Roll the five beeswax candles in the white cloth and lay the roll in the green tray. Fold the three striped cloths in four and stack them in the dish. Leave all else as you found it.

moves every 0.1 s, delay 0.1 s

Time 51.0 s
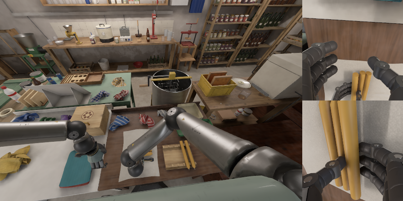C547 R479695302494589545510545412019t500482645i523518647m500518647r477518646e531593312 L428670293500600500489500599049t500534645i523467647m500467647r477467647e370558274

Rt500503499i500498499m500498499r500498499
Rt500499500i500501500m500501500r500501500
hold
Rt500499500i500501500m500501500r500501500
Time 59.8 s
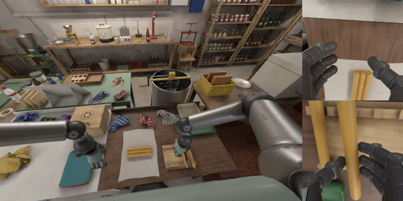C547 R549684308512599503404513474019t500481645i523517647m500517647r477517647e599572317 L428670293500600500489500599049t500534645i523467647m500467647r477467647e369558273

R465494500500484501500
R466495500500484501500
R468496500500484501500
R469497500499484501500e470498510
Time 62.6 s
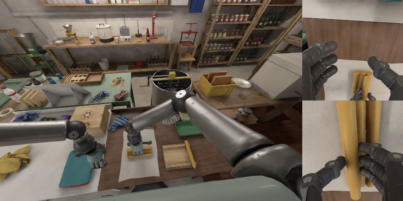C547 R478690312500600504512504401019t500481645i523517647m500517647r477517647e538576322 L428669293500600500489500599049t500534645i523467647m500467647r477467647e370558273

hold
R502499499500499500500
hold
R501500499
R501501499
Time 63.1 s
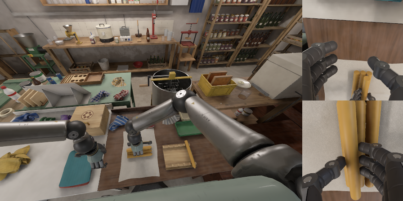C547 R478690312500600504513504401019t500481645i523517647m500517647r477517647e538576322 L428669293500600500489500599049t500534645i523467647m500467647r477467647e370558273

R501501499499500500500
R501502500
R502502500499500500500
R502502499499500500500
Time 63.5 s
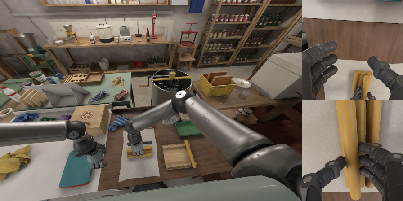C547 R478691312500600502513502401019t500481645i523517647m500517647r477517647e538577322 L428669293500600500489500599049t500534645i523467647m500467647r477467647e370558273

R502502499499500500500
R502502499499500500500
R501499499500500500500
hold
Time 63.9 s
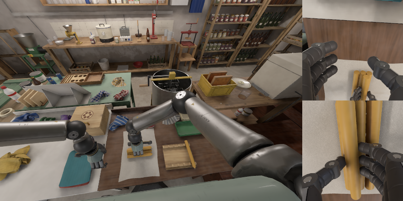C547 R478692312500600501513501401019t500481645i523516647m500517647r477517647e538577322 L428669293500600500489499599049t500534645i523467647m500467647r477467647e370558273

hold
hold
hold
hold
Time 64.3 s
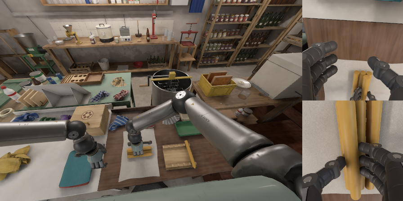C547 R478692312500600501513501401019t500481645i523517647m500517647r477517647e538577322 L428669293500600500489500599049t500534645i523467647m500467647r477467647e370558273

Rt500506498i500496499m500497499r500496499
Rt500501500i500499500m500499500r500499500
Rt500499500i500501500m500501500r500501500
hold
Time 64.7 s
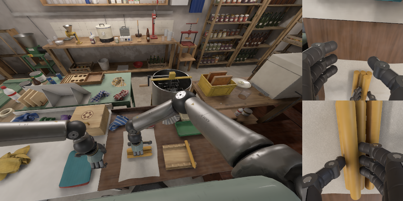C547 R478692312500600501513501401021t500480645i523517647m500518647r477518647e538577322 L428669293500600500489500599049t500534645i523467647m500467647r477467647e370558273

Rt500499500i500502500m500501500r500501500
Rm500502500r500501500
Rt500497500i500504500m500504500r500504500
Ri500504500
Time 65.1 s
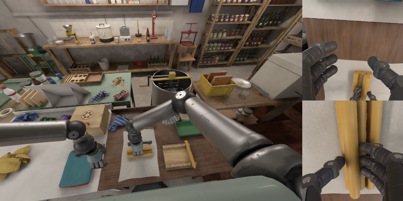C547 R478692312500600501513501401024t500478645i523519647m500520647r477519647e538577322 L428669293500600500489500599049t500534645i523467647m500467647r477467647e370558273

hold
Rt500500499i500501500
Ri500501500
hold
Rt500499500i500500499
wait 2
R501494499
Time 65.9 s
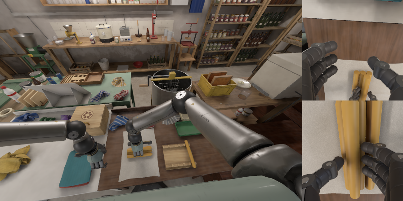C547 R478692312500600501513501401028t500477645i523522646m500522647r477522647e538577322 L428669293500600500489500599049t500534645i523467647m500467647r477467647e370558273

R501487499
R502480499500501500500
R505476499500502500500
R517481499500508500500
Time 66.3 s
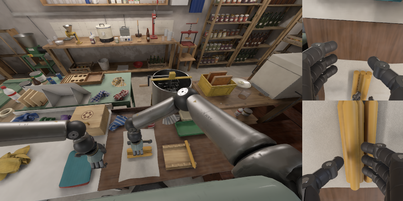C547 R479684312500600501511501401029t500476645i523522646m500522647r477522647e540572323 L428669293500600500489500599049t500534645i523467647m500467647r477467647e370558273

R528488499501513500500
R534495498501515499500
R536498497501517499500
R535499497501517499500
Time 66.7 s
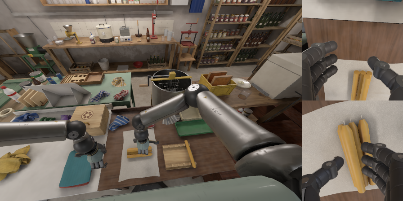C547 R492681312502600503489503401029t500476645i523522646m500522647r477522647e553571326 L428669293500600500489500599049t500534645i523467647m500467647r477467647e370558273

R535499497501516499500e529498502
R535500498501516499500
R535500498502517499500
R535500497502517499500
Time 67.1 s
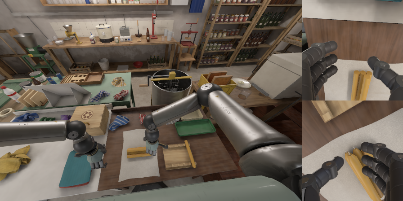C547 R508681311504600504464505407029t500476645i523522646m500522647r477522647e566571326 L428669293500600500489500599049t500534645i523467647m500467647r477467647e369558273

R535499498501516499500
R535499498501516499500
R536500498501517499500
R535500498501516500500e530496493
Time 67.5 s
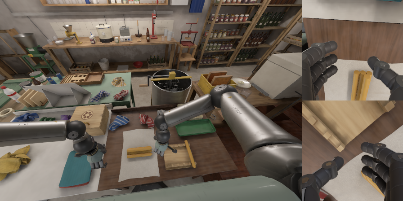C547 R523681311506600505441507419029t500476645i523522646m500522647r477522647e580572324 L428669293500600500489500599049t500534645i523467647m500467647r477467647e369558273

R535499498502516500500
R534499498502516499500
R534500498501516499500
R535499498501516499500
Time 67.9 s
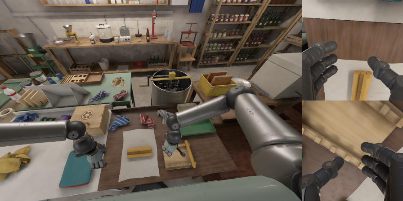C547 R538681311508600505423509437029t500476645i523522646m500522647r477522647e594570320 L428670293500600500489500599049t500534645i523467647m500467647r477467647e369558273

R535499498501517499500
R534500498501517499500
R533500497501516499500
R530500496501516499500e523495486
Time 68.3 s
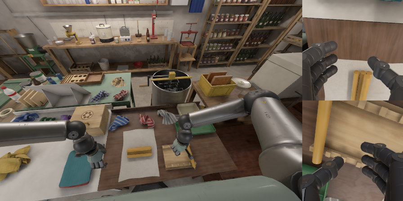C547 R553681311510599504410511458029t500476645i523522646m500522647r477522647e607569313 L428669293500600500489500599049t500534645i523467647m500467647r477467647e369558273

R528501496501516499500
R526502496501516499500
R523504495501516499500
R519510495500513499500
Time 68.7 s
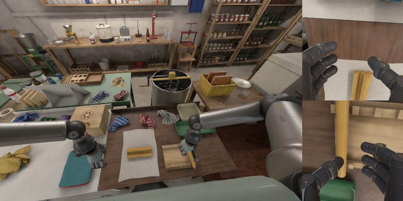C547 R565682309513599503402513482029t500476645i523522646m500522647r477522647e616568306 L428669293500600500489500599049t500534645i523467647m500467647r477467647e369558273

R514516496500509499500
R508516498500505499500
R502512499
R500506499
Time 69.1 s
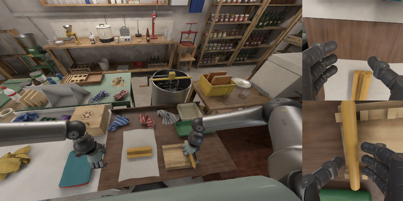C547 R568689309514599501401514491029t500476645i523522646m500522647r477522647e617571305 L428669293500600500489500599049t500534645i523467647m500467647r477467647e369558273

R500502499
hold
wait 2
R500500499
R500501499
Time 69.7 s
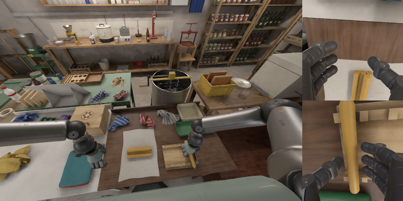C547 R569690309514599501401514491029t500476645i523522646m500522647r477522647e617572305 L428669293500600500489500599049t500534645i523467647m500467647r477467647e369558273

R500502499
R500503499
R500503499
R500504499
